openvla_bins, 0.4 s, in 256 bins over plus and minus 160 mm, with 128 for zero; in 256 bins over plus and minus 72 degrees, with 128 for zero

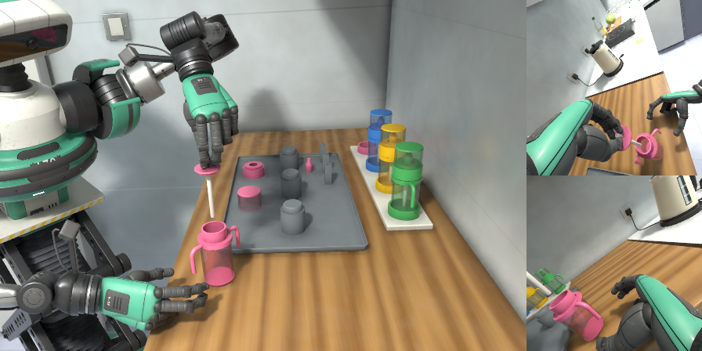R -137 184 759, 63 -1 77, 75 23 -62, 74, tips 15 2 124, 24 91 125, 6 91 125, -10 40 66, -22 39 60. L -95 -30 748, 6 91 41, -43 -35 83, 2, tips 15 -39 124, 24 -57 125, 6 -55 125, -10 -41 63, -21 -40 57. Base. Camera 516, -5 -91 -41

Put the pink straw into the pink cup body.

128 128 128 128 128 128 197 128 128 128 128 128 128 128 128 128 128 128 128 128 128 128 126 133 126 128 128 128 0 128 128 128 128 128 128 128 128 128 128 128 127 128 128 128 128 128 128
